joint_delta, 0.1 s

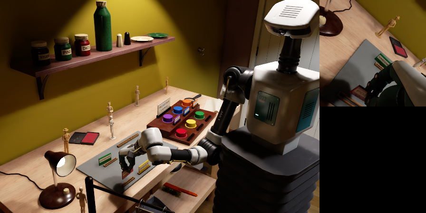R joints 14 2 100 -37 -97 59, 443 -349 955, 0 -7 -100, 34 -94 7, 0, tips 15 39 125, 24 53 126, 6 54 125, -10 41 58, -21 41 52. Torso joints 433. Base. Camera 893 493 1684, -53 -74 -42, -82 58 2

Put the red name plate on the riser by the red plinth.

R502556571552435433500t501509497i499495498m500496498r499501499l500500500 B500500500
